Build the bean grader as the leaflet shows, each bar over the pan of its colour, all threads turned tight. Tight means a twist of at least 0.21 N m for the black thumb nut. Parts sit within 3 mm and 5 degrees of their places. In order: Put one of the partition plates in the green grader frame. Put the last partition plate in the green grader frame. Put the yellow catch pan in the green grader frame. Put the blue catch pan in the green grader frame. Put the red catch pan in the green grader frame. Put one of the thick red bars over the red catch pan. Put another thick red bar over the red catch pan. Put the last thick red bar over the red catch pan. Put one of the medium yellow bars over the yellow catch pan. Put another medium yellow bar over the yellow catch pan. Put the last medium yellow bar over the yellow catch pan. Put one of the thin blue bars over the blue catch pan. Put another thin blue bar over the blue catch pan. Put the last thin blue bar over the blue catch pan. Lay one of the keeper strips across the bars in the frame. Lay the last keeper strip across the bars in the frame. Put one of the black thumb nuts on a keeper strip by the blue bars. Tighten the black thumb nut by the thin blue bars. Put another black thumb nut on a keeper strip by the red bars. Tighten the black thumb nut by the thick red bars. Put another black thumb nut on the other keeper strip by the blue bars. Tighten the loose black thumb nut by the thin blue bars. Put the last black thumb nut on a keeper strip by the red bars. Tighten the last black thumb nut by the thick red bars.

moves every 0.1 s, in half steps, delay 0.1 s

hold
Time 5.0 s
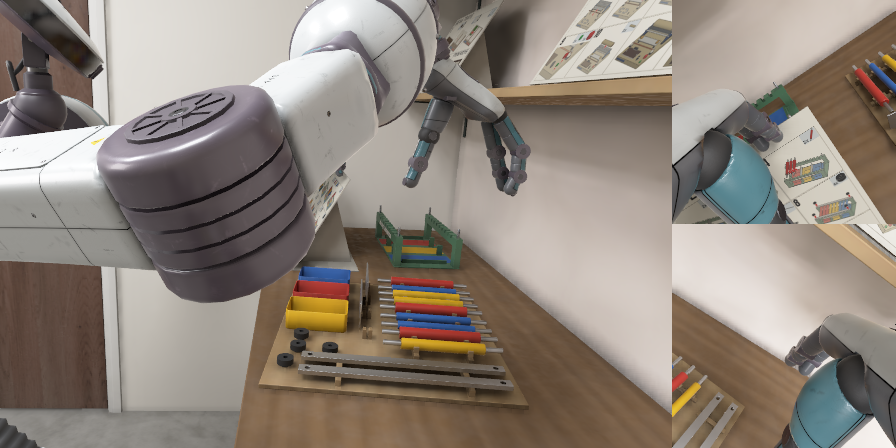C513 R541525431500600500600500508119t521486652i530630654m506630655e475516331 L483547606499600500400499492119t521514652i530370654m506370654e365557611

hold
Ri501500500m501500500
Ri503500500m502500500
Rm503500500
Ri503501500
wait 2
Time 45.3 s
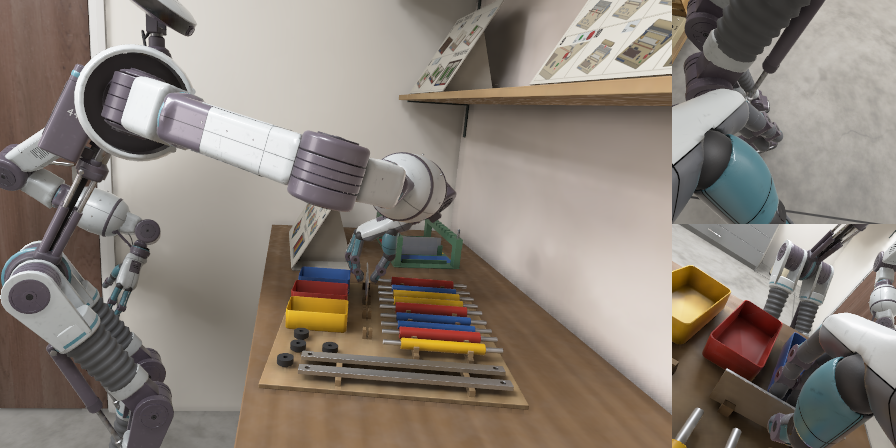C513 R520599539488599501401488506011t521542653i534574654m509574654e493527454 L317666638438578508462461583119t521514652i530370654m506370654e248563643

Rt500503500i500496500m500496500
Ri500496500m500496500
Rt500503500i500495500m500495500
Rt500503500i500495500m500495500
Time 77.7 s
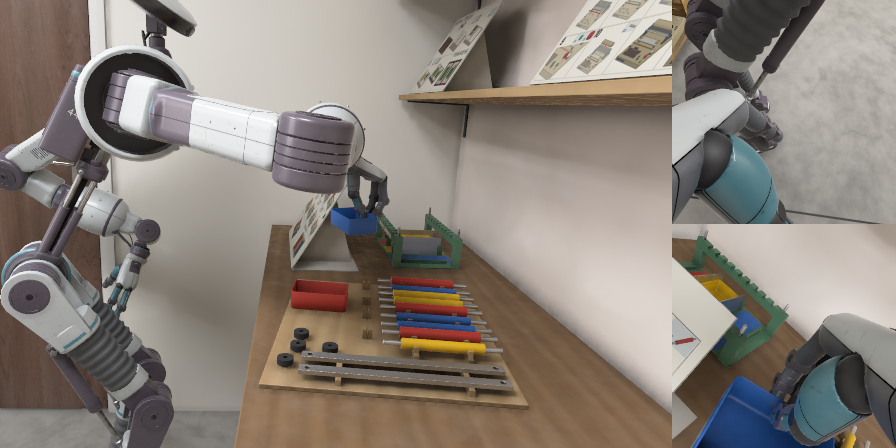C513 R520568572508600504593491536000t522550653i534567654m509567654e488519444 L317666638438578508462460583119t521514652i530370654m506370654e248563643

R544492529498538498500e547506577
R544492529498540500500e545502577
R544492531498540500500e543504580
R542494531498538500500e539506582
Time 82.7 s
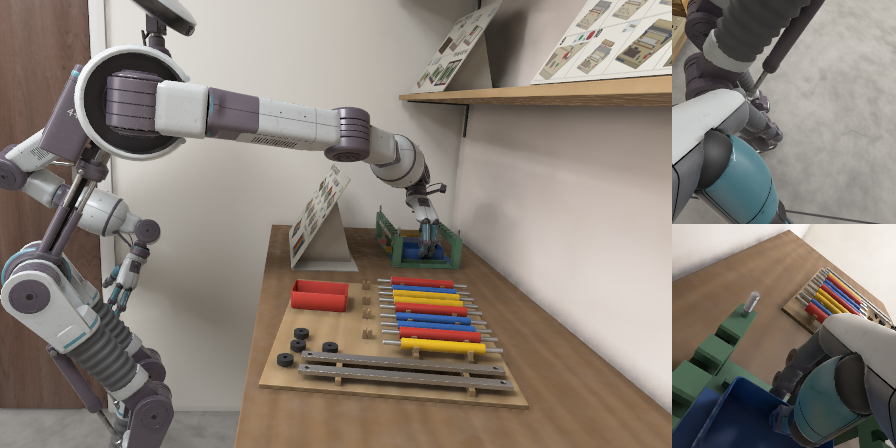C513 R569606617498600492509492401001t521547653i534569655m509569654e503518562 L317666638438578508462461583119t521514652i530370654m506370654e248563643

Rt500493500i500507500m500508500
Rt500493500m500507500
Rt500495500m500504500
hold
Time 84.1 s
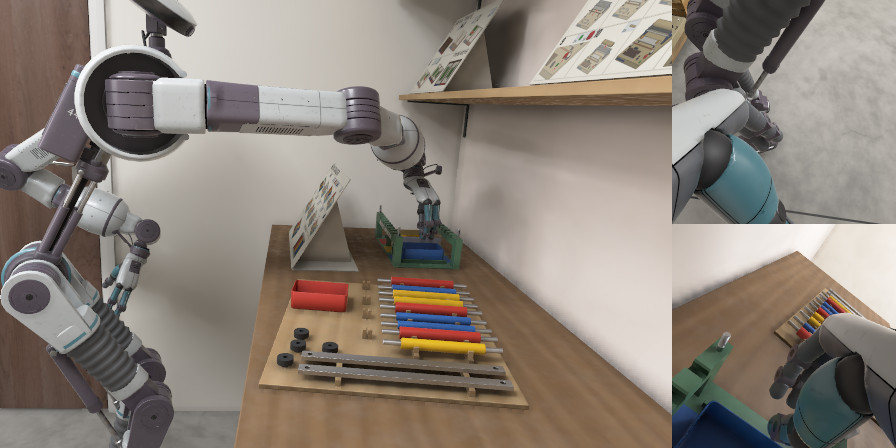C513 R566589612500600492526492404016t521540653i534576655m509577654e510503545 L317666638438578508462461583119t521514652i530370654m506370654e248563643

R471482452500460502500
R471484452500460502500
R469488452500462502500
R469486452500462500500
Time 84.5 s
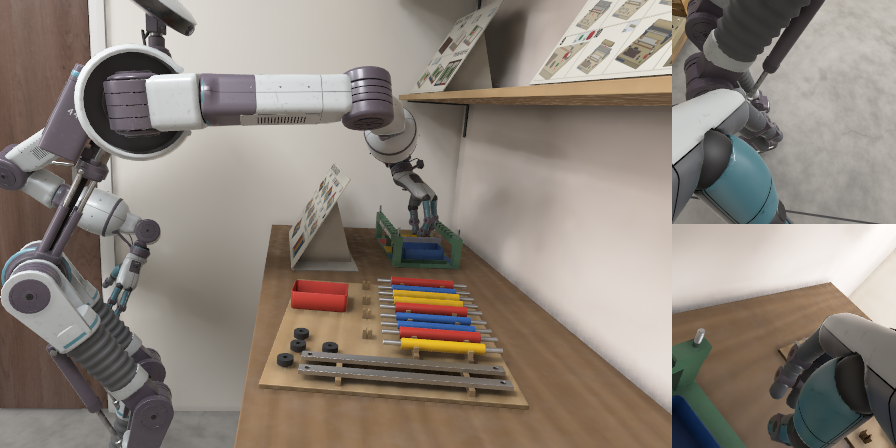C513 R560586604502600492550492414016t521540653i534576655m509577654e512496530 L317666638438578508462461583119t521514652i530370654m506370654e248563643

R467488452500460500500e499466412
R467490452500460502500e495466412
R465490452500462502500
R465488452500462500500
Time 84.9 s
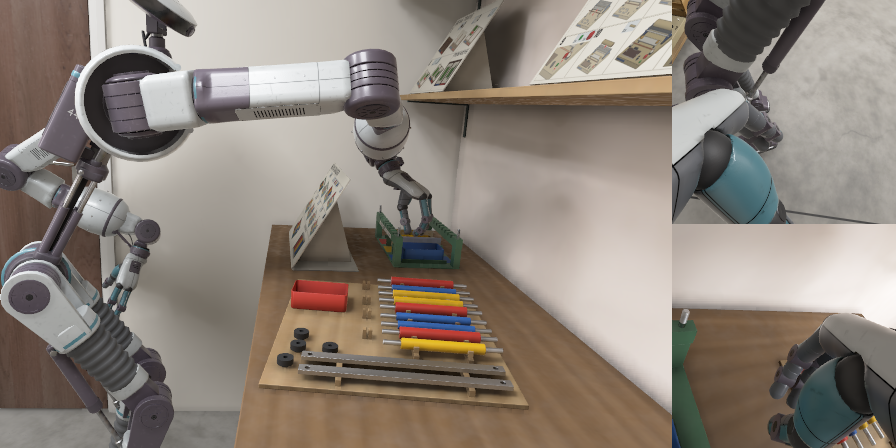C513 R554583594504600493573492432016t521540653i534576655m509577654e512489511 L317666638438578508462461583119t521514652i530370654m506370654e248563643

R465492452500460500500
R465492454500460502500
R463494454500462502500e481482411
R461496452500462500500e476486409
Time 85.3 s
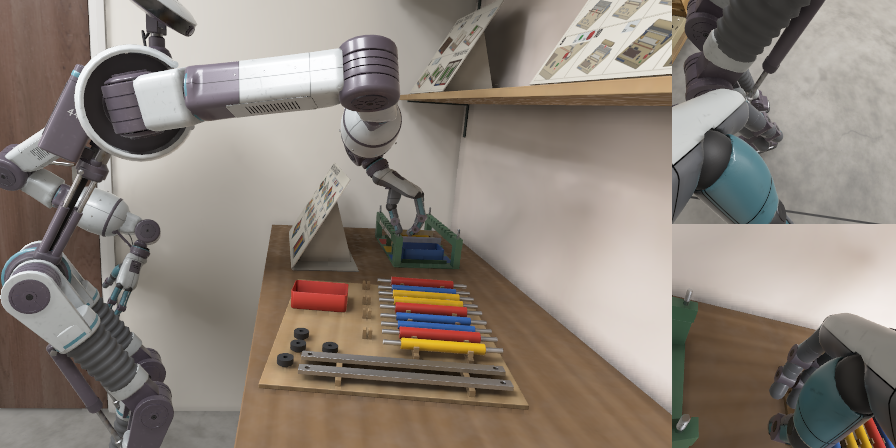C513 R545580583506600495591492459016t521540653i534576655m509577654e508485488 L317666638438578508461461583119t521514652i530370654m506370654e248563643

R461494454502460500500e470496408
R461494456502460502500e466500404
R459500454500460502500e464506406
R459502456500460502500e458518400
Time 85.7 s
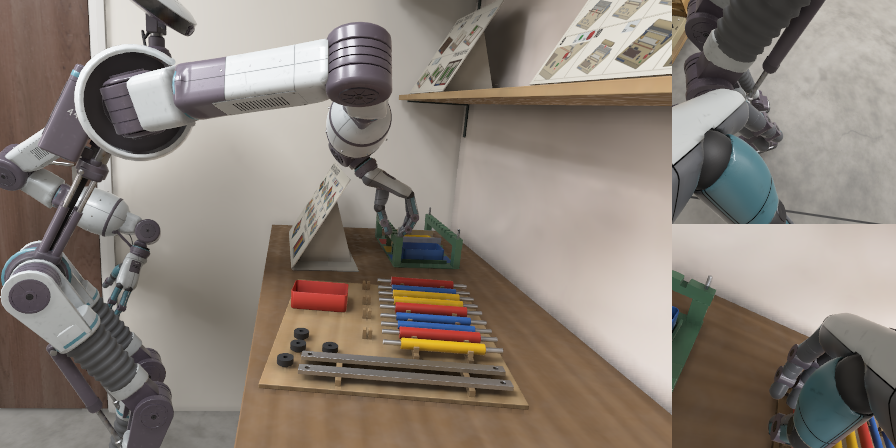C513 R538579575508600497598492483016t521540653i534576655m509577654e503484474 L317666638438578508462461583119t521514652i530370654m506370654e248563643

R459498458502460500500e454536397
R457506457500462502500e448544397
R459496458502462500500
R457506461502460502500e436540404
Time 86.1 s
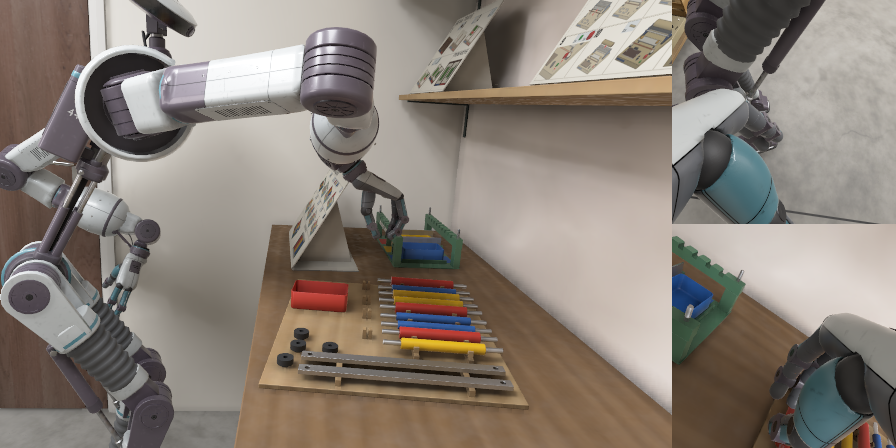C513 R529579566509600500599491511016t521540653i534576655m509577654e494490453 L317666638438578508461461583119t521514652i530370654m506370654e248563644

R456504461502460502500e430544406
R456506461500460502500
R458506461502460502500
R456510461502460502500
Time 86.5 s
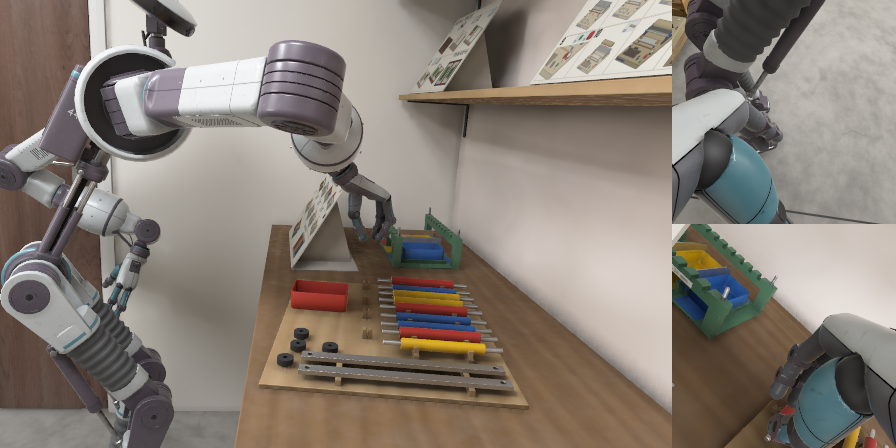C513 R519580557509600502590491543016t521540653i534576655m509577654e477499431 L317666638438578508461461583119t521514652i530370654m506370654e248563643

R454510463502460502500
R454510463500460502500
R456508463500460502500
R456508463502460502500
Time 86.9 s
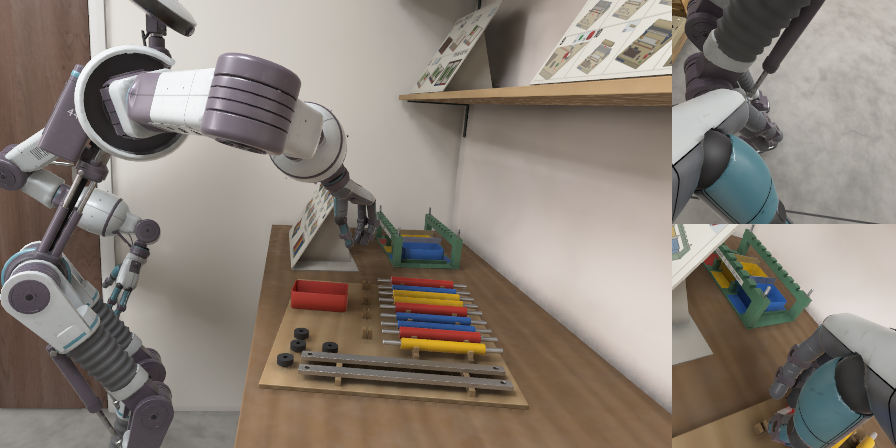C513 R509581549508600505574491567016t521540653i534576655m509577654e460505417 L317666638438578508461461583119t521514652i530370654m506370654e248563643

R458508463502462502500
R458510463500462502500
R456510465500460502500
R456510465500460504500
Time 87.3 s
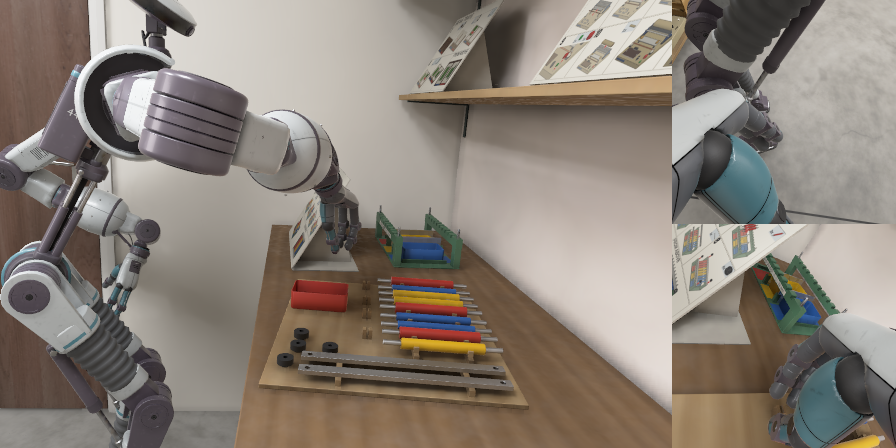C513 R501582543507600507555490583016t521540653i534576655m509577654e448510410 L317666638438578508461461583119t521514652i530370654m506370654e248563643

R456512465500460504500
R458520465500460504500
R464528468500460502500
R472542476500464502500
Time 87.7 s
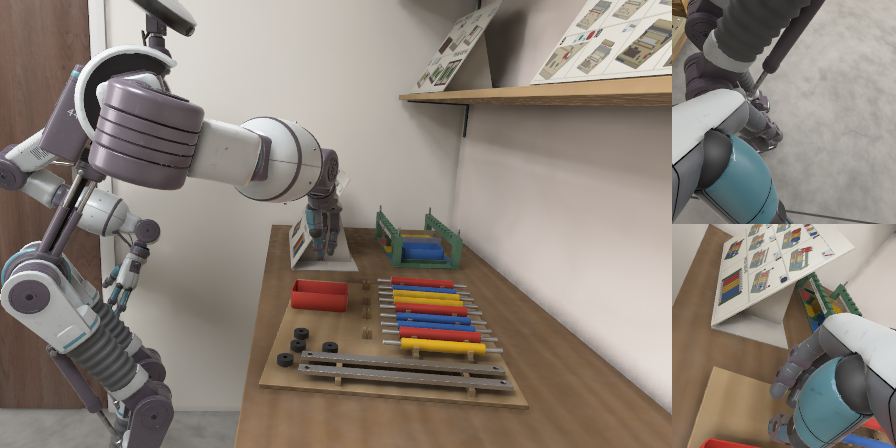C513 R491585536505599509529490595016t521540653i534576655m509577654e436513405 L317666638438578508462461583119t521514652i530370654m506370654e248563643

R483548485498470504500
R494536492498482504500
hold
hold
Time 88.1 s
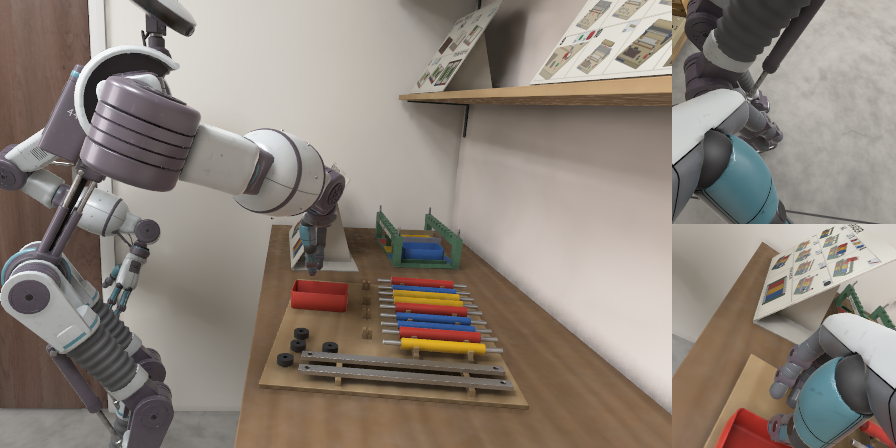C513 R487593532502600509508490599016t521540653i534576655m509577654e436513405 L317666638438578508462461583119t521514652i530370654m506370654e248563643

hold
hold
hold
R500516500500498500500
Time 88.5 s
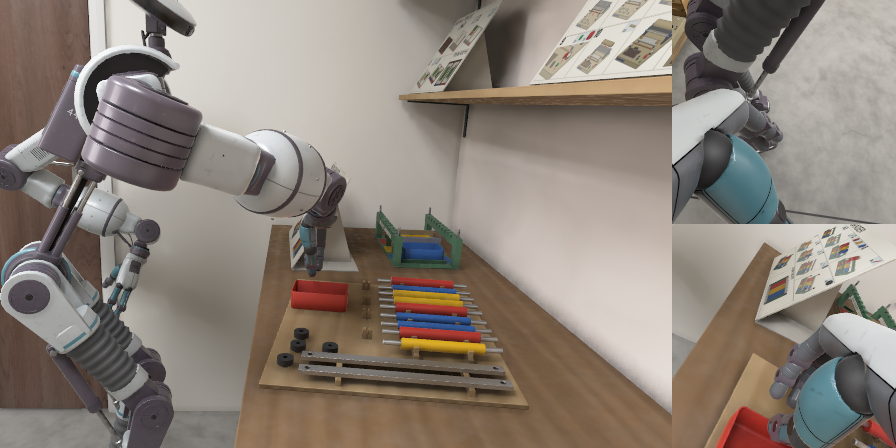C513 R487593532502600509508491599016t521540653i534576655m509577654e436513405 L317666638438578508462461583119t521514652i530370654m506370654e248563643

R498530500
R498536500500498502500
R500534500
R500532500500498500500
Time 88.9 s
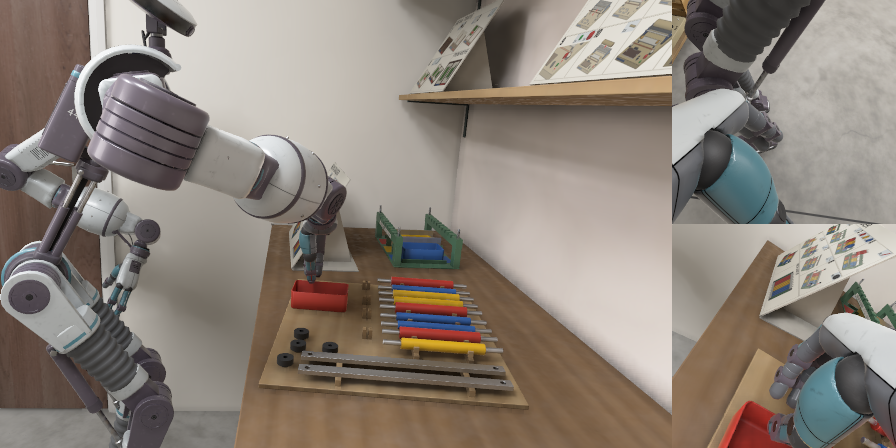C513 R486598532501600509507491599016t521540653i534576655m509577654e439512406 L317666638438578508462461583119t521514652i530370654m506370654e248563643

R500528500
R500516500
hold
hold
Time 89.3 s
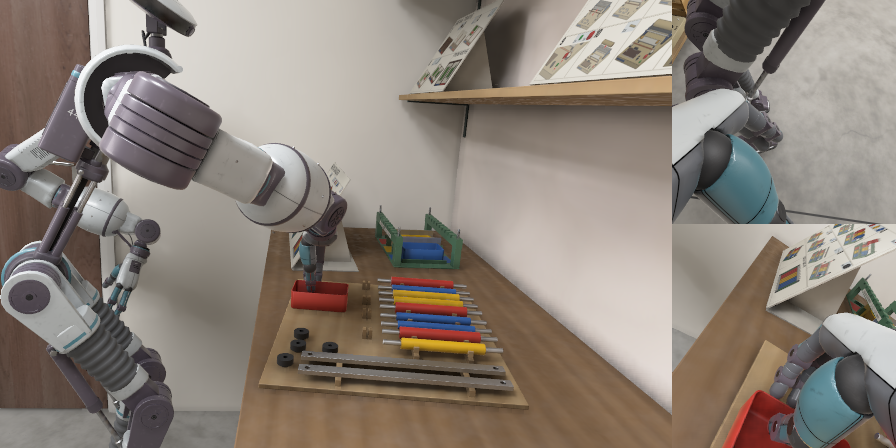C513 R487603532501600509506491599016t521540653i534576655m509577654e441512407 L317666638438578508462461583119t521514652i530370654m506370654e248563643

Ri500498500m500498500
Rt500504500i500495500m500495500
hold
Ri500495500m500495500
Rt500503500i500495500m500495500
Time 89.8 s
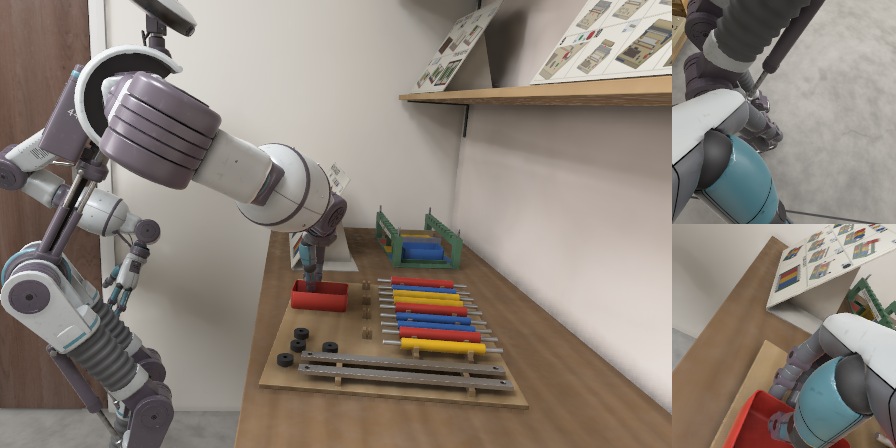C513 R487603532501600509506491599009t521543653i534572655m509573654e441512407 L317666638438578508462461583119t521514652i530370654m506370654e248563643

Rt500503500i500495500m500495500
Rt500503500i500495500m500495500
Rt500504500m500496500
Rt500504499i499497499m499498499
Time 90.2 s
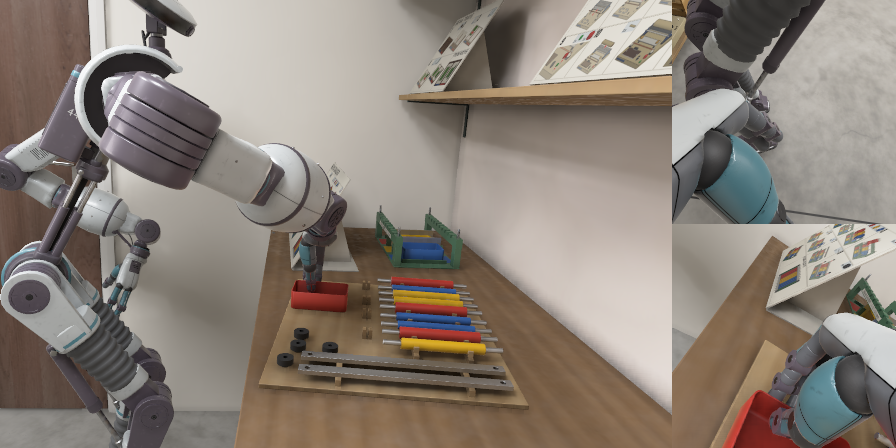C513 R487603532501600509506491599001t522545653i534567655m510567655e441512407 L317666638438578508462461583119t521514652i530370654m506370654e248563643

Rt501515495i498493497m499493496
Rt503525489i497488494m498489493
Rt504528488i497486494m499487493
Rt504528488i496485494m498486493
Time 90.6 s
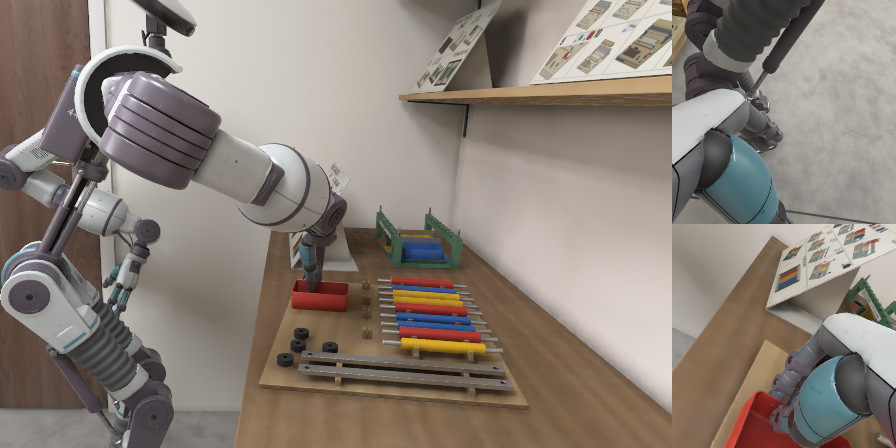C513 R487603532501600509506491599000t521548652i534565654m509566654e441512407 L317666638438578508462461583119t521514652i530370654m506370654e248563643

Ri496486494
R500496500
R500476502
R504452506
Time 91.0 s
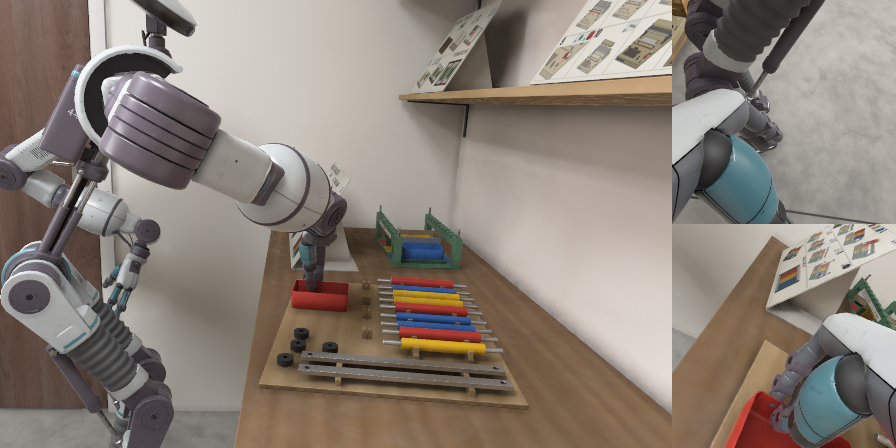C513 R487602532501600509506491599000t521548652i534565654m507565654e441512406 L317666638438578508462460583119t521514652i530370654m506370654e248563643

R513430521
R524420539500498500500
R542428562
R555446579500498500500
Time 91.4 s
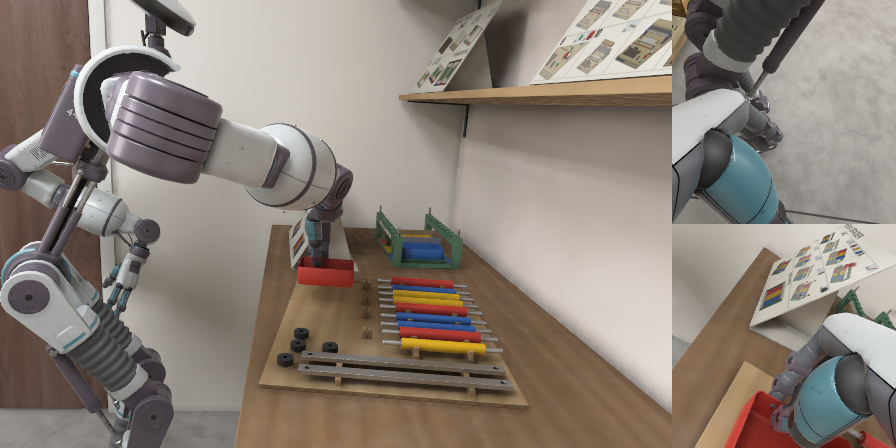C513 R490588538501600510505490599000t521548652i534565654m507565654e443511407 L317666638438578508462460583119t521514652i530370654m506370654e248563643

R562464588500496502500
R562472592
R562476594500498500500e605466578
R560476595500498498500e597464582
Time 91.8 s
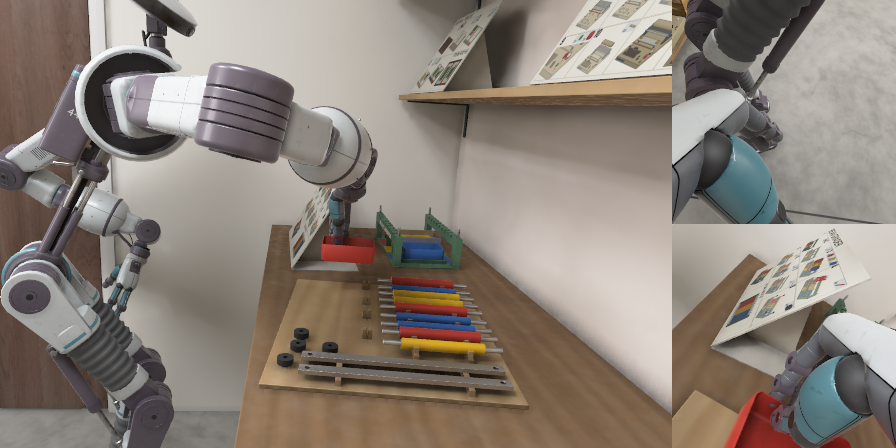C513 R503581556499600509503491600000t521548652i534565654m507565654e464506420 L317666638437578508462460583119t521514652i530370654m506370654e248563644

R560476597
R560478597502498498500
R560478596502498498500
R560480597e570480596
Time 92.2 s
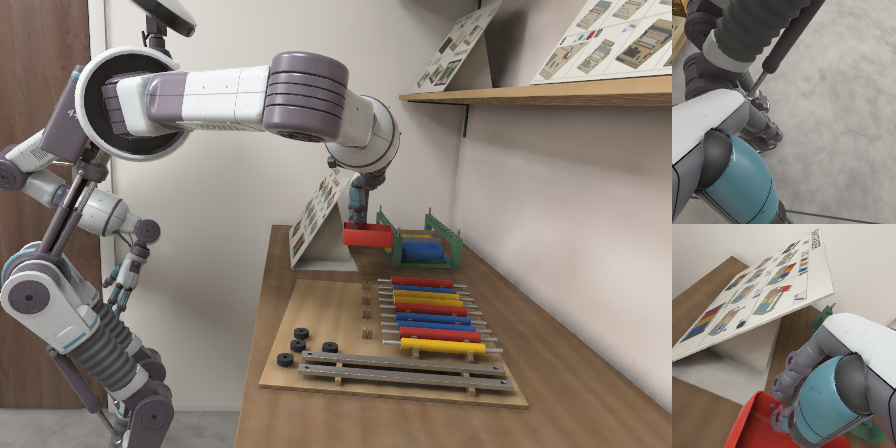C513 R515576576500600509501491600000t521548652i534565654m507565654e484499438 L317666638438578508462460583119t521514652i530370654m506370654e248563644

R558482597500498498500e564478596
R556482599500496498500e558484597
R554484599e552490597
R554484601502498498500t503528488i496486494e546490597
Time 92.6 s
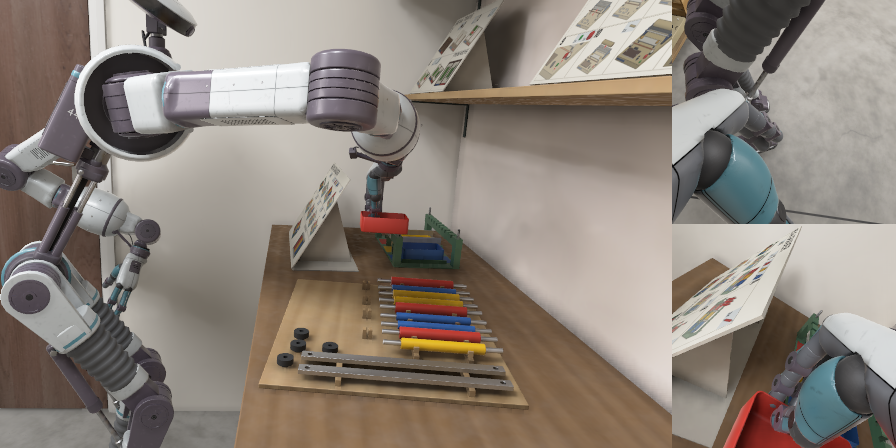C513 R527572597499600509499491600000t521548652i534565654m507565654e498496458 L317666638438578508462460583119t521514652i530370654m506370654e248563644

R552486601502498498500e542496602
R550488601e538502604
R548488603502498498500e532502604
R545490605e529506608
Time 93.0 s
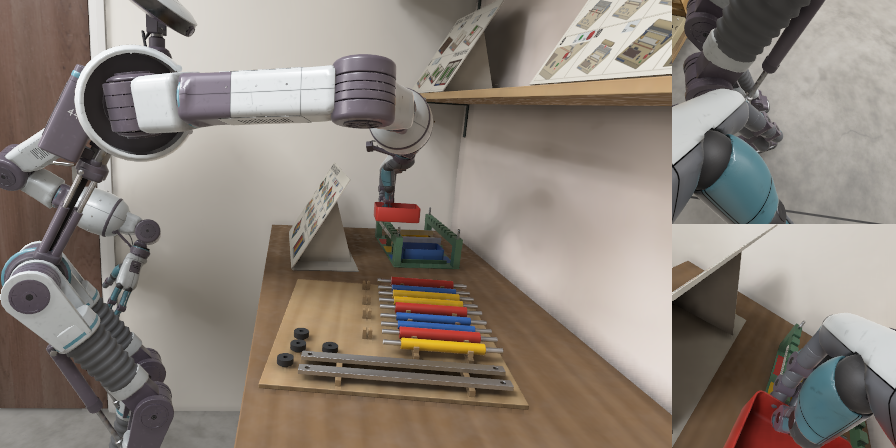C513 R538569618499600509498491600000t520548652i532565654m507565654e507495480 L317666638437578508462460583119t521514652i530370654m506370654e248563644

R543490608502498498500e523508609
R539498606500498498500e519512613
R537496608500498498500e513514615
R531504610500498498500e507520620
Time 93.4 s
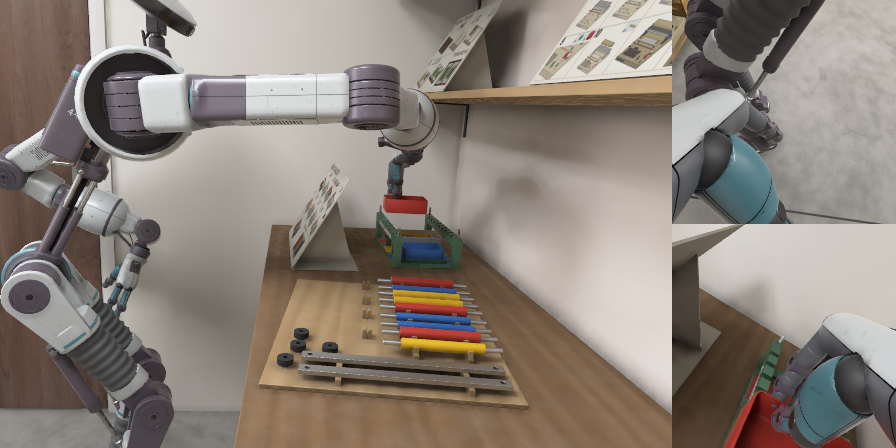C513 R547568641498600509496491599000t520548652i532565654m507565654e512497504 L317666638437578508462460583119t521514652i530370654m506370654e248563644

R529502612e499518618
R529504610502498496500e493518621
R529508610e488526629
R529516608500498498500e476532632
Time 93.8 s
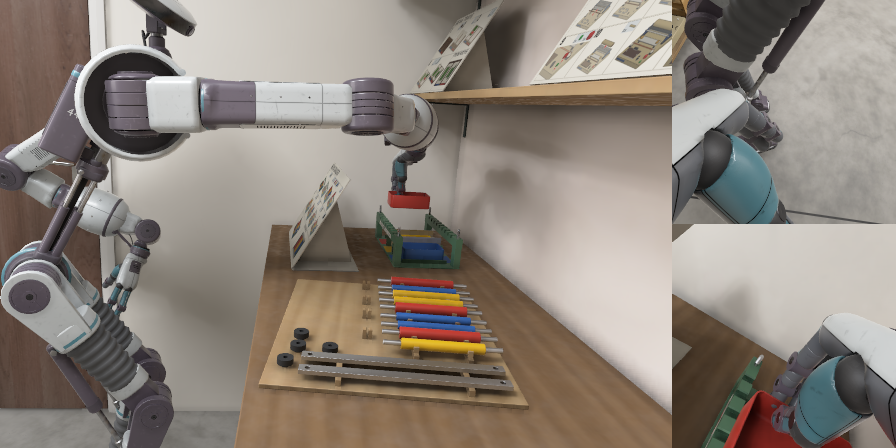C513 R554569667498600509494490599000t520548652i532565654m507565654e512503536 L317666638438578508462460583119t521514652i530370654m506370654e248563644

R524542595500498498500e472544624
R521566577e468554606
R515580545e474556570
R509574517e484546535
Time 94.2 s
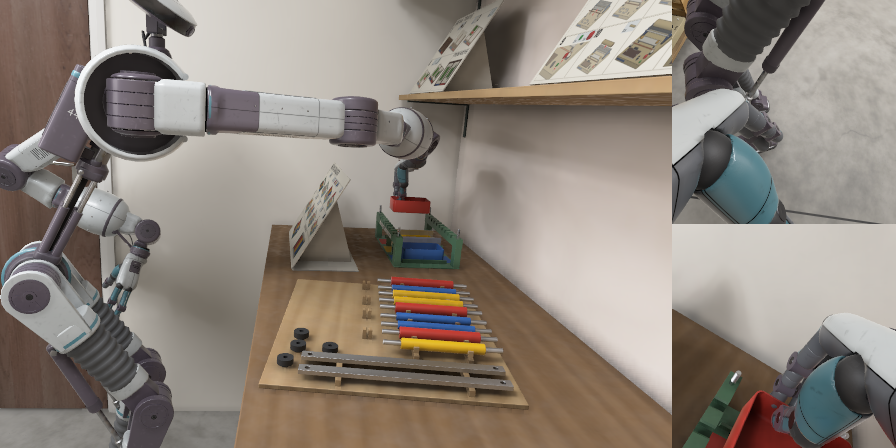C513 R557578683498600509492491599000t520548652i532565654m507565654e507510556 L317666638437578508462461583119t521514652i530370654m506370654e248563644

R506546500502500496500e496528508
R502520496e502512498
R502500498t503527488m501488493
hold
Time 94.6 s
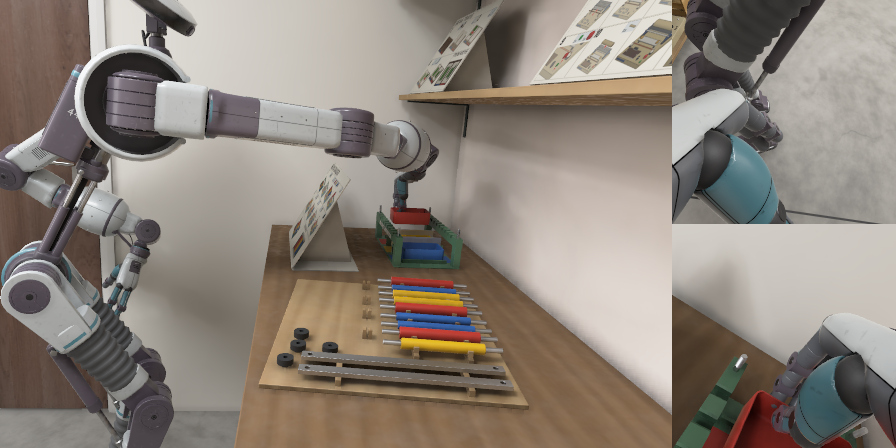C513 R558586684499600510492490599000t520548652i532565654m507565654e504517560 L317666638438578508462460583119t521514652i530370654m506370654e248563643

R498502500
R498514500498498502500
R498526500496496502500t502527489m497489495
R498540502
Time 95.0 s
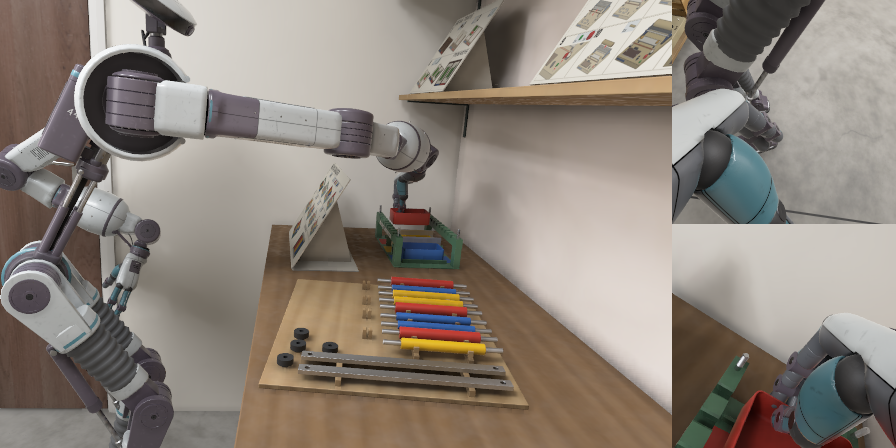C513 R558588684498600509491491599000t520548652i532565654m510565654e504517561 L317666638438578508462460583119t521514652i530370654m506370654e248563643

R500548502
R500556500m499487493
R500554500
R500548500e491524513
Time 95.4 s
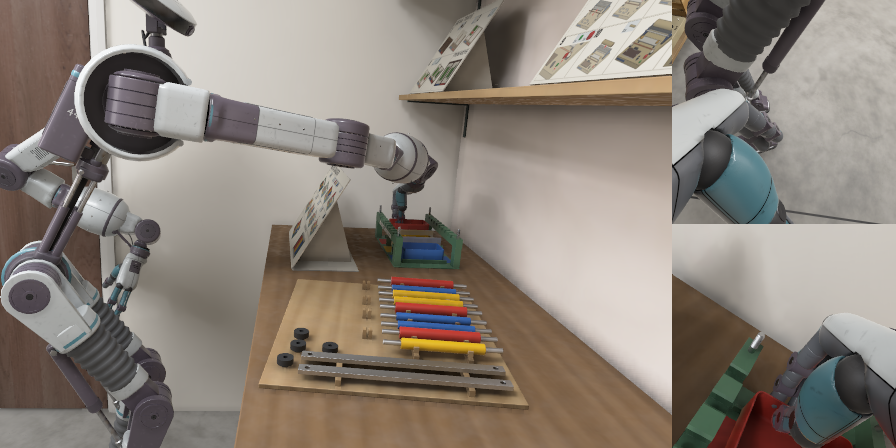C513 R558598684498600508491492599000t520548652i532565654m508566654e502524564 L317666638438578508462461583119t521514652i530370654m506370654e248563643

R500536500e493516510
R500520500e496510506
R500508500e498504504
hold
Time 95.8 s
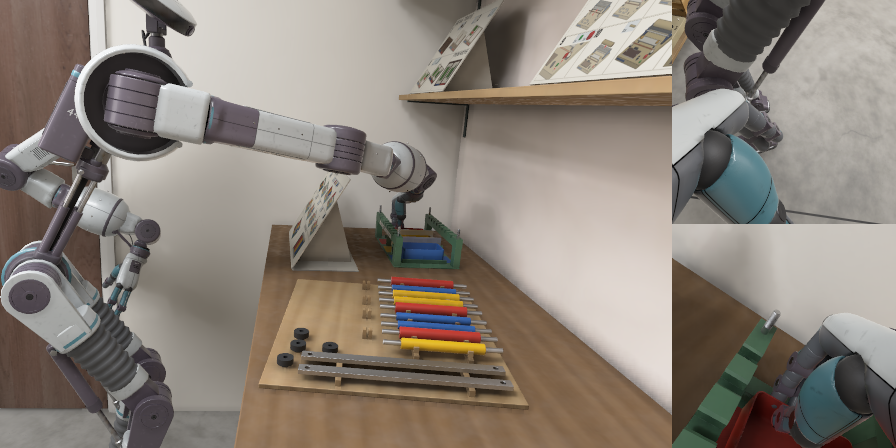C513 R558605684498600508491492599000t520548652i532565654m509566654e500528566 L317666638438578508462461583119t521514652i530370654m506370654e248563643

hold
R500502498500502500500
R498504498502504500500
hold
